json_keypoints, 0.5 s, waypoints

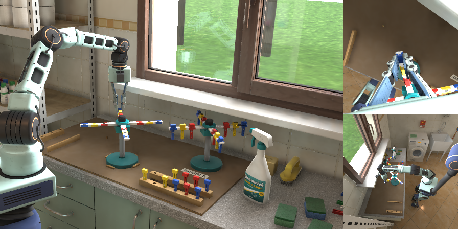R 562 265 1111, 0 1 -100, 89 -45 0, 13. Base. Camera -347 -1251 1695, 59 74 -33, 79 -61 4
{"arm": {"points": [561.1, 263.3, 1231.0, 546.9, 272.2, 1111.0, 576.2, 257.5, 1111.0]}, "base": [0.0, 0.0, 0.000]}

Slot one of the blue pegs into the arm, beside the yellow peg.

{"arm": {"points": [562.4, 262.8, 1230.0, 539.6, 275.2, 1110.2, 584.3, 252.7, 1109.8]}}
